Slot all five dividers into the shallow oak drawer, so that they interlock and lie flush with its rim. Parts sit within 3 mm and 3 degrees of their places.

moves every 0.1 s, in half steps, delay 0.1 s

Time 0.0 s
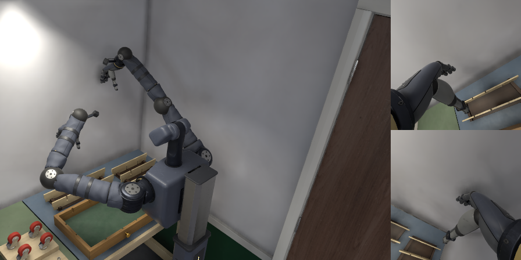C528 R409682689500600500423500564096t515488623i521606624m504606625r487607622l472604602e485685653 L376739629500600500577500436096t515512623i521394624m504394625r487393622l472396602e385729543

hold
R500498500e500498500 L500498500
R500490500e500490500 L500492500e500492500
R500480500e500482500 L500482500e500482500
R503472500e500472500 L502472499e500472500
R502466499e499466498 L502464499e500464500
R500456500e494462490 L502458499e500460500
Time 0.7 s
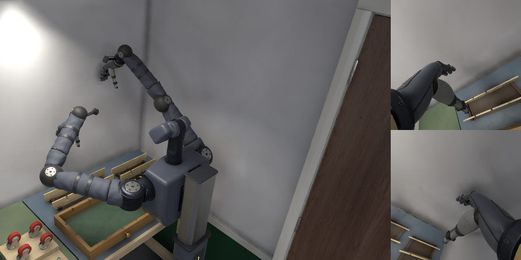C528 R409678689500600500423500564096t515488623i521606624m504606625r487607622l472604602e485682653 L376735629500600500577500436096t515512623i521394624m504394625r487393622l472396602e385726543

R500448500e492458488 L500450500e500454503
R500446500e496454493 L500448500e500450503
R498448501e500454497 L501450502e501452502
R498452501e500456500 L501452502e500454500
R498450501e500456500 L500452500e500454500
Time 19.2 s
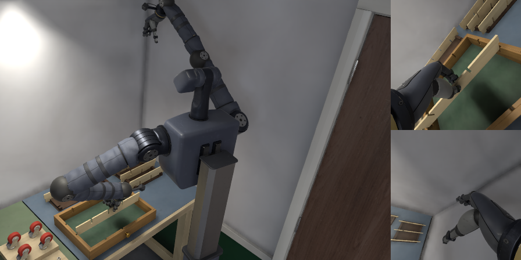C528 R459614697500600500442500581096t515488623i521606624m504606625r487607622l472604602e523618643 L441794578493600498557502418001t515459624i521440627m505445624r491467567l480467562e411709504

L500516503499500498500
L501518502
L500516500
L500512500
L498508501
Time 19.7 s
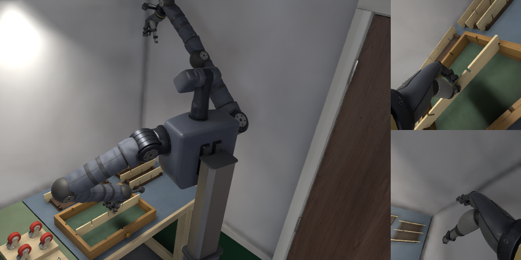C528 R459614697500600500442500581096t515488623i521606624m504606625r487607622l472604602e523618643 L441799578494600497557501418001t515459624i521440627m505445624r491467567l480467562e411711505

L500504500
L502504499
L503504500
hold
L500502500
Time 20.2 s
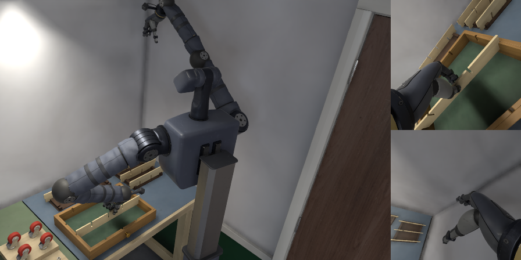C528 R459614697500600500442500581096t515488623i521606624m504606625r487607622l472604602e523618643 L441800578493600497557501418001t514459624i521440627m505445624r491467567l480467562e412712505

L497502497
L500502500
L503502503
hold
L500500500
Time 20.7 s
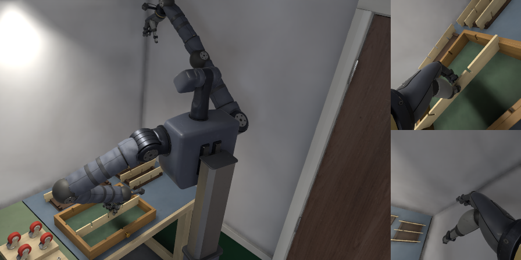C528 R459614697500600500442500581096t515488623i521606624m504606625r487607622l472604602e523618643 L441801578493600497557501418001t514459624i521440627m505445624r491467567l480467562e412712506

hold
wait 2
L500498497501500502500
hold
L500498497
hold
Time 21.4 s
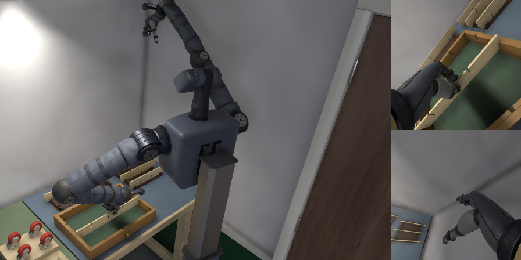C528 R459614697500600500442500581096t515488623i521606624m504606625r487607622l472604602e523618643 L440801578493600498557502418001t514459624i521440627m505445624r491467567l480467562e412712505

L499500498498500501500
hold
L500502500
hold
L501500502
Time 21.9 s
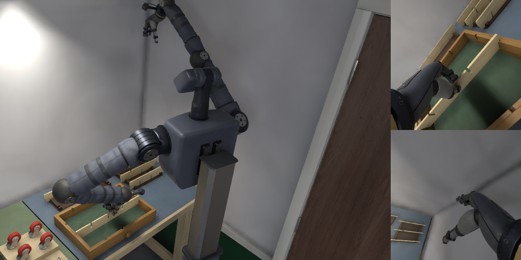C528 R459614697500600500442500581096t515488623i521606624m504606625r487607622l472604602e523618643 L440801577492600497557502418001t514459624i521440627m505445624r491467567l480467562e412712505

L501500502
L501500502
hold
hold
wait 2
L503504500500500503500
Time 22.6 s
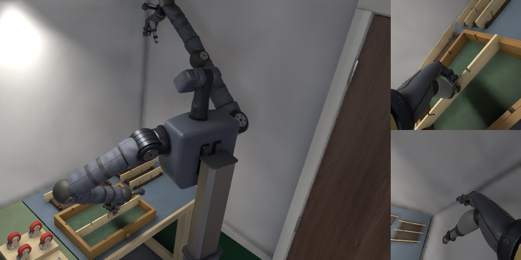C528 R459614697500600500442500581096t515488623i521606624m504606625r487607622l472604602e522618643 L441801578492600497557502418001t514459624i521440627m505445624r491467567l480467562e412713506

L504508502
L503510500498500501500
L500510500
L501512502
L503512503e499506508
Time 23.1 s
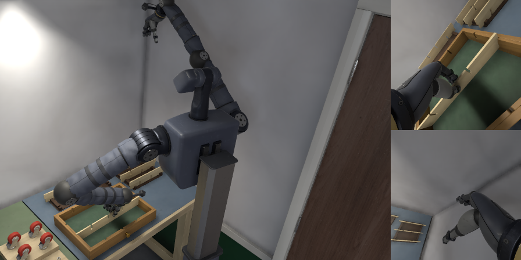C528 R459614697500600500442500581096t515488623i521606624m504606625r487607622l472604602e522618643 L441803578491600496557502418002t514459624i521440627m505445624r491467567l480467562e413714506

L501512502e499506508
Re505500503 L501510502e501506504
L500506500e501504502
Re504500502
hold
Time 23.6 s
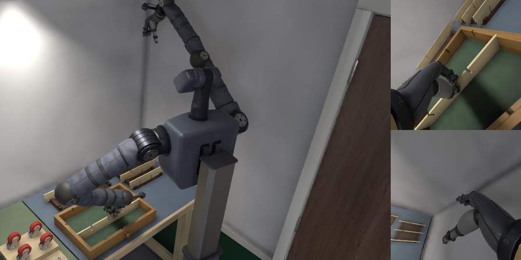C528 R459614697500600500442500581096t515488623i521606624m504606625r487607622l472604602e522618643 L441806578491600497557502418002t513459624i521440627m505445624r491467567l480467562e413716508

hold
hold
Lt504512500i500494500m501494499
Lt508511500
Lt511511500
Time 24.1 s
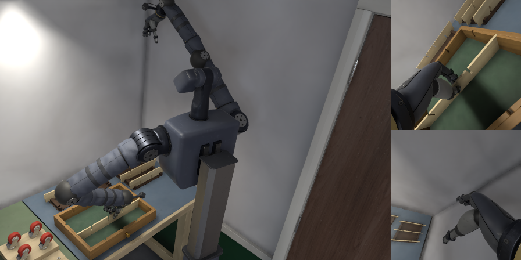C528 R459614697500600500442500581096t515488623i521606624m504606625r487607622l472604602e523618643 L441806578491600496557502418008t515463624i521438627m506443623r491467567l480467562e413716508

Lt502512500i500497500m500493501
Lt495505501m499495502
Lt493501501i500498499m498497502
hold
Li500499499
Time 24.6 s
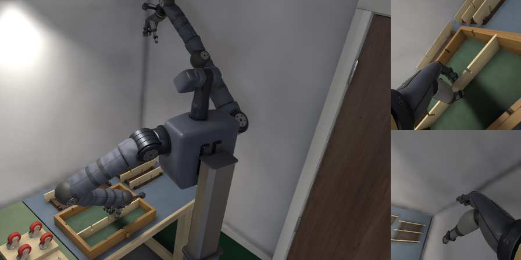C528 R459614697500600500442500581096t515488623i521606624m504606625r487607622l472604602e523618643 L441806578491600496557502418025t516474625i521433626m505435625r491467567l480467562e413716508

hold
hold
L502488499
L502472499
L500452500
L500438500
